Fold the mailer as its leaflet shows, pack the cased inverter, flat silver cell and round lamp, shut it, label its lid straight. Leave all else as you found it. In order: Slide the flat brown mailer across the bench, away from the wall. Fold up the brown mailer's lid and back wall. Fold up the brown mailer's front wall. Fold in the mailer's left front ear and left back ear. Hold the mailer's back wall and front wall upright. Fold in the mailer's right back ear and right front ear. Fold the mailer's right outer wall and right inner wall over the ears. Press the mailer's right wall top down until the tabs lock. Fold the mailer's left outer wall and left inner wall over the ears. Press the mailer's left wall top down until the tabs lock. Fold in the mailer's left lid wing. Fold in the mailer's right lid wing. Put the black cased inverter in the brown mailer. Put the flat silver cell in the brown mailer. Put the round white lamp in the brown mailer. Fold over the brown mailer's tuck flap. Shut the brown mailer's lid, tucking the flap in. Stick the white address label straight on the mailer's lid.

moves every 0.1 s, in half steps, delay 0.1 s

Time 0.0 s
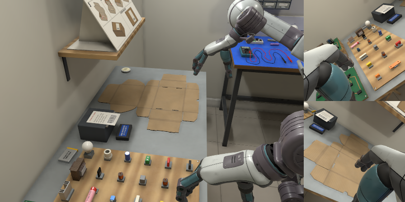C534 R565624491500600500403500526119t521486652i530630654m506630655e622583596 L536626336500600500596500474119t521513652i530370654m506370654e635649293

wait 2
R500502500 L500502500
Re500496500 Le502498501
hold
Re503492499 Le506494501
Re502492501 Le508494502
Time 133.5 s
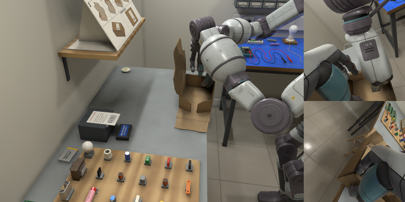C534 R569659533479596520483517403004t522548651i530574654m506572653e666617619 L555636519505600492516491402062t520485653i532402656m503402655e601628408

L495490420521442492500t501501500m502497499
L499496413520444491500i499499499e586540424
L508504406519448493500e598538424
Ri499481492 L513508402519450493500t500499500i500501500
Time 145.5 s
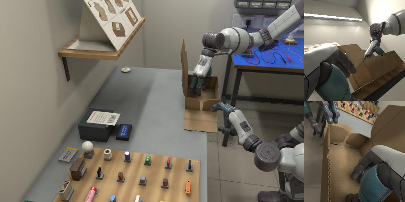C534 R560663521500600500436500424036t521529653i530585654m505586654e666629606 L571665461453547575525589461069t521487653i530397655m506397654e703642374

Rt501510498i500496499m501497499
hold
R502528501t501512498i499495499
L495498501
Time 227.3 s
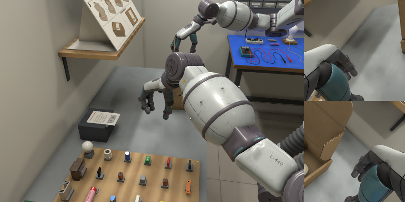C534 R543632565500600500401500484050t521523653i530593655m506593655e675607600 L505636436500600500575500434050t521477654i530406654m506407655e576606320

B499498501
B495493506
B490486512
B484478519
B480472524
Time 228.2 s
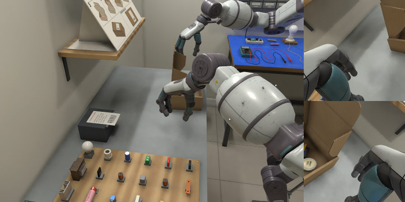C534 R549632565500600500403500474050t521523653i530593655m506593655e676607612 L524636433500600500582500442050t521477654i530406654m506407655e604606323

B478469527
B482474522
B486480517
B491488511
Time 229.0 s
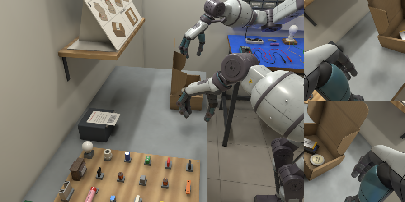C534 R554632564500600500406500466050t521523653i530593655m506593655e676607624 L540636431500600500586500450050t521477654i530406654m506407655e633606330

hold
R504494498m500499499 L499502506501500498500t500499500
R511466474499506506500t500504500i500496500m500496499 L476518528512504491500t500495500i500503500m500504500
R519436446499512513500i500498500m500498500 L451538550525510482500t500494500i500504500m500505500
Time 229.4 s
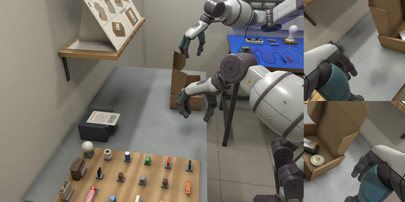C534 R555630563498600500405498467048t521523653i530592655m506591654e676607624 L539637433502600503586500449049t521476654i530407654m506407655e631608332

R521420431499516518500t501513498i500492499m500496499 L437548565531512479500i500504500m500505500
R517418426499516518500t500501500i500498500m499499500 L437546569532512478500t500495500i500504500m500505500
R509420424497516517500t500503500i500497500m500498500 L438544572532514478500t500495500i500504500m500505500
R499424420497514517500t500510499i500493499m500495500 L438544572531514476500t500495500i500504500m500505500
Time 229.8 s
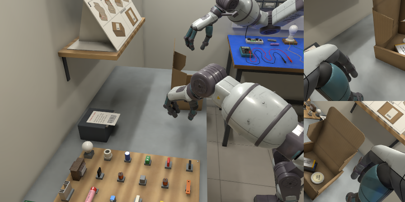C534 R558615550487599500403487477037t522530652i530587654m506589654e674610622 L528645446518596521581498442038t522471654i530412654m506413655e624615342

R486432419498514515500t500500501i500499500m500500501 L438544575530514478500t500495500i500504500m500505500
R474436416498514515500t500496500i500502500m500501500 L439544578530514478500t500495500i500504500m500505500
R463442414498514515500t499492501i500505501 L441538579528514477500t500495499i500504500m500505500
R453448415498514515500m500501500 L441534581526516476500t500495500i500504500m500505500
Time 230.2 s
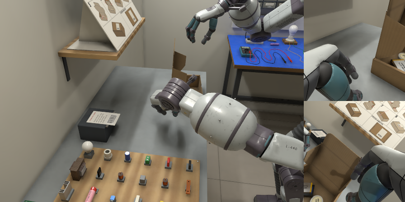C534 R554601533476597500404476488037t522530653i530586654m506588654e658617611 L516654462536585538574498433026t522465654i530417654m506419655e611623360

R445452422499516518500 L447528587526516476500t500495500i500504500m500505500
R438458429499518521500 L455522590524514475500i500504500m500505500
R434468443498518522500 L469514589522510476500t500495500i500504500m500505500
R431480460496518521500 L485504587522506479500t499495500i500504500m500505500
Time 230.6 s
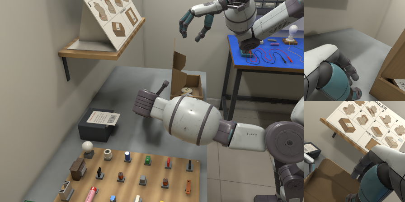C534 R542591517464593502407464500040t521527653i530588655m506588654e636622594 L507658480556569547566499425015t522459654i530421654m506426655e596626384

R429498478499514518500 L506498586522498479500t499495500i500504500m500505500
R434512490499510513500 L521492585520494479500t500495500i500505500m500505500
R456512499 L533496588515494483500t500495500i500505500m500506500
L536500587511494490500t500495500i500505500
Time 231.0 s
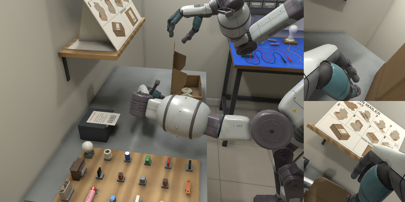C534 R527591513455589505411455509040t521527653i530588655m506588654e628625584 L509657499565551556566500425004t521453654i530427655m506432655e592628401

L527504559t500496500i500505500
L510500522501498498500i500505500
Li500505500
Lt500495498i500502499m500502499
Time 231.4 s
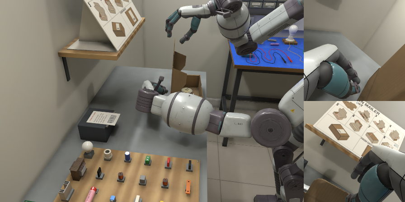C534 R527591513454589505412454509040t521527653i530588655m506588654e628625583 L513657509565547559567500426000t521449654i530432655m506435655e595632407

Lt501489496i500505497m500504498
R500500500 Lt501488496i500506497
R500498500 Lt501492497i500505498m500502499
R500498500 Lt500498500i500501500m499500500
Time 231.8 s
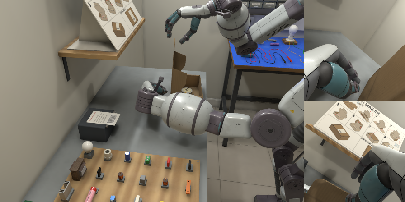C534 R526591513454589504412454509040t521527653i530588655m506588654e628625583 L513657509565547559567500426000t521446653i530433654m506437654e595632407

R500498500 Lm499500500
Lm500501500
Lm501500500
Lt501498499
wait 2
Lt500497499
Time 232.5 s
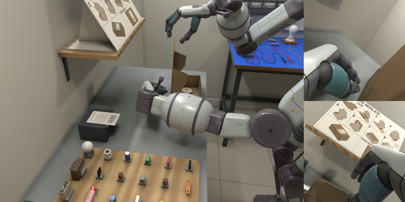C534 R526591513454589504412454509040t521527653i530588655m506588654e628625583 L513657509565547559567500426000t521447653i530432655m506436654e595632407

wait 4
R497526501t500503500i500497500m500498500 L506502501
R497552501499500497500t500506500i500495500m500495500e528514508 L512502500
R496570502500500496500i500495500e536518510 L516502500
R496560502499500497500t500505500i500494500m500495500e531516507 L513498501
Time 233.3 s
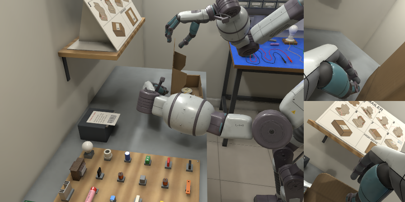C534 R526598513455589504411455509034t521531653i530584655m506585655e631627584 L515658509565547559567500426000t521447653i530432655m506436654e596632406

R497540501t500504500i500494500m500495500e522510502 L508498502
Rt500504500i500494500m500495500
R500500500t500504500i500494500m500495500
Rt500504500i500494500m500495500
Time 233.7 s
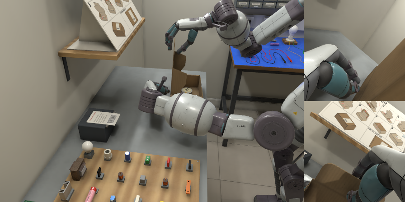C534 R525604513456590504411456509021t521537653i530577655m506579655e635629585 L516657509565547559567500426000t521447653i530432655m506436654e597633405

R500502500t500504500i500494500m500495500
Rt500504500i500494500m500495500
Rt500505500i500494500m500495500 L500500500
Rt500505500i500494500m500495500
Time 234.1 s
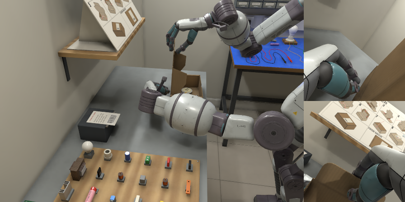C534 R525604513456590504411456509011t522541653i530570655m506573655e635629585 L516658509565547559567500426000t521447653i530432655m506436654e597633405

Rt500505500i500494500m500495500
Rt500505500i500496499m500495500
Rt500501500m500498500
Rt501512496i500491496m500498498
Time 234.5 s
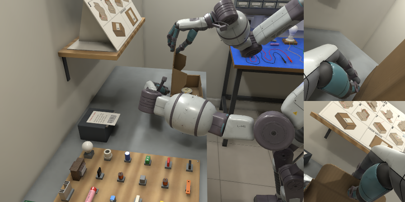C534 R526604513456590504411456509002t522544654i530566655m506567655e635629585 L516658509565547559567500426000t521447653i530432655m506436654e597633405

Rt502522491i499484493m500495496
R500500500501500503500t503530487i499479491m500492495
R507502500502500513500
R514504499503500525500i500479491
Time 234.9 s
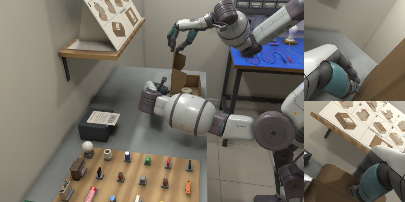C534 R525604513455589504411455509000t521547653i528565655m506566653e636629585 L516658509565547559567500426000t521447653i530432655m506436654e597633405

R519506500504500533500
R519504500503500537500
R520508498506500541500
R523512497506500544500e590530506
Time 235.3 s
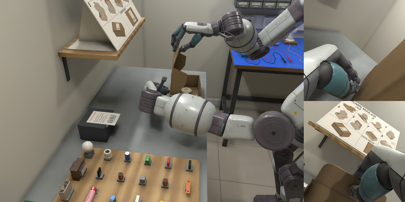C534 R528605513437577506423436508000t521547653i528565655m505566653e647634587 L516658509565547559567500426000t521447653i530432655m506436654e597633405

R525514497505500545500e594530499
R525514497504500547500e595532490
R523516497506500548500e593532477
R518518497506500548500e586532470
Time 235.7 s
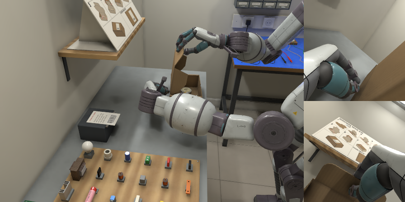C534 R532607513416554508446416506000t521547653i528565655m505566653e665640586 L516658509565547559567500426000t521447653i530432655m506436654e597633405

R515520498506500548500e575528466
R514522497505500545500e555522470
R511520497506500541500
R508520498504500535500
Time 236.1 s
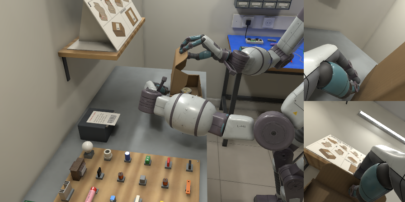C534 R535609513404526510474404503000t521547653i528565655m505566653e680645581 L516658509565547559567500426000t521447653i530432655m506436654e597633405

R505520499504500533500
R504520500505500531500
R503522499504500524500
R504528498502500515500t503521492i501484493m501495498
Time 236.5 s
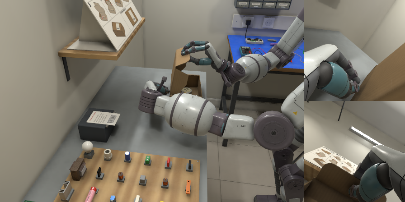C534 R537612513401505510495400500000t521547652i528565655m505566653e681645581 L516658509565547559567500426000t521447653i530432655m506436654e597633405

R508532495t501507498i500494498m500498499
R510538492501500503500t500499500i499500500m500501500
R504540493t500499500i499500500 L500500500
R498540496m500499500
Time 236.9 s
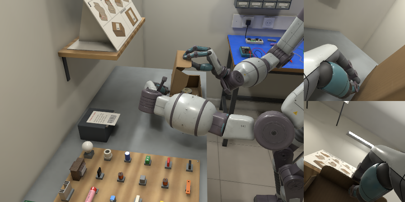C534 R539619511400500510500400500002t521547652i528569656m505569654e680644582 L516658509565547559567500426000t521447653i530432655m506436654e597633405

R491536499t500499500i500497499m500498499
R486534501t500498500i500498498m500499499
R480532502t500496500i500501498m500501498
R477528503t500492499i501507497m501504497
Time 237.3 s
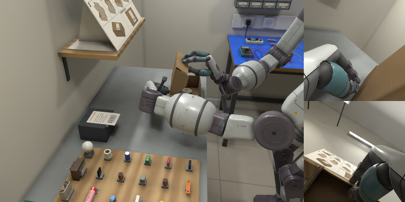C534 R538624511401499510501400499012t521542653i528573656m504576656e679645581 L516658509565547559567500426000t521446653i530432655m506436654e597633405

R483518501t501488499i501510496m501506497
Rt501491500i502511497m502508498
R497502501t500497501i502509498m502505499
Rt500501501
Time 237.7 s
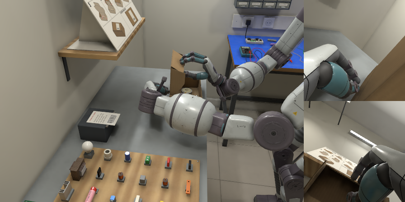C534 R536626511401499510500400500034t521532653i530586652m506586653e678645580 L516658509565547559567500426000t521447653i530432655m506436654e597633405

Ri501501500
Ri500497502m500498500
Ri499495502m500497500
R500498500t500502500i499505502m499502501
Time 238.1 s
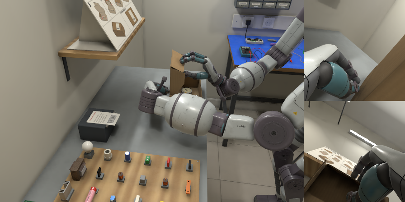C534 R536626512401500510500400500033t521533653i531587653m507587654e678645580 L516658509565547559567500426000t521447653i530432655m506436654e597633405

R507488500499500495500t500497500i499499501m499498501
R516478500499500490500t500495500i500501501m499500501
R516466500496500479500i500498500
R509460501495500469500i500499500
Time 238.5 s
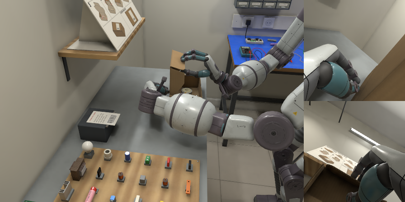C534 R538624511401505510495400500037t521530653i530588655m506587655e680645581 L516658509565547559567500426000t521447653i530432655m506436654e597633405

R497458501495500462500t500497500i500501500m500502500e540518466
R488460500496500460500t500501500i500499500m500499499e535528439
R496454500497500463500t500497500i500503500m500503499e519524446
R513446501496500467500t500496500i500504500m500504500e497506486
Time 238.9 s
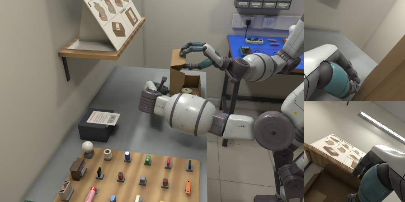C534 R537617511406531510469405503039t521528653i530588655m506588655e688648574 L516658509565547559567500426000t521447653i530432655m506436654e597633405

R527442502497500470500e476490525
R530442504496500472500e458482538
R522458502497500477500m500501500
R511482497
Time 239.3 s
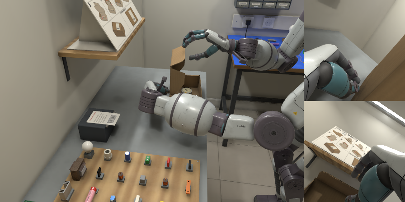C534 R542605512414550508450414506047t521524653i530592655m506592655e684648576 L516658509565547559567500426000t521447653i530432655m506436654e597633405

hold
hold
hold
hold
hold
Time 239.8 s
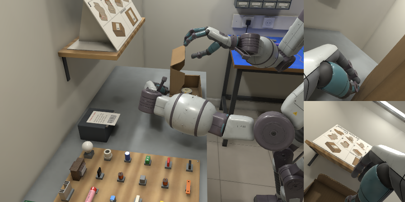C534 R543605512416553509447415505048t521524653i530592655m506592655e681647577 L516658509565547559567500426000t521447653i530432655m506436654e597633405

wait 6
R485476505499502478500t500498500i500502500m500502500 L502500501500502500500
R470454507498504457500e377490484 L503500502500504500500
R456444506498502442500e337486460
R454460502495500439500e328474452
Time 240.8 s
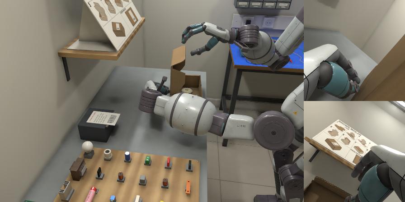C534 R541600513423564509437423507050t521523653i530593655m506594655e669646576 L517657509566547558566500425000t521447653i530432655m506436654e597633405

R452470501495500439500e326458455
R454480502492502439500e340448455
R451494503491502441500e361438467
R450508505490502443500e382438475
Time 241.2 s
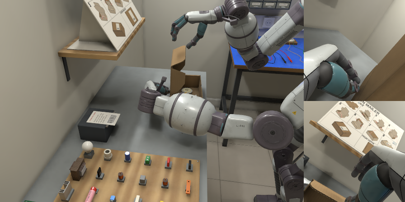C534 R532595513457590507410457509051t521522653i530594655m506594655e636639567 L516658509566547558566500425000t521447653i530432655m506436654e597633406

R447530506491502441500e404444477
R446550507491502441500e421446487
R467552504494500456500e455456517
R506544501496500479500e498486529
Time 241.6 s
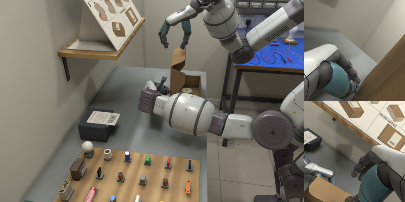C534 R523601514498600501401498512051t521522653i530594655m506594655e615627562 L516658509566547558566500425000t521447653i530432655m506436654e597633406

R538534500e529514525
R549530497
R545536495t500499500
R539544493
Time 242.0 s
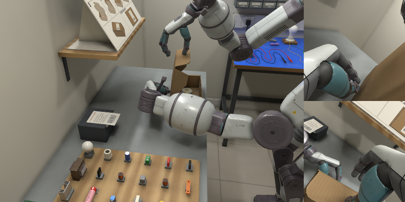C534 R528609514507600499401507512051t521522653i530594655m506594655e618627567 L517658509566547558566500425000t521447653i530432655m506436654e597633406

R528546496
R514540497t501500500i500498500m500499500
R502532501t500502500
R497532501t501506499i500495499m500498499
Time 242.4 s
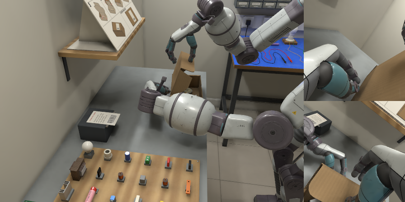C534 R534617513507600499401507512051t521522653i530594655m506594655e626632568 L516658509566547558566500425000t521447653i530432655m506436654e597633406

R495530501t501506499m500498499
R493528500t501506499i500496499m500498499
R497520501501500503500t500504500m500498500
R503514499500500507500
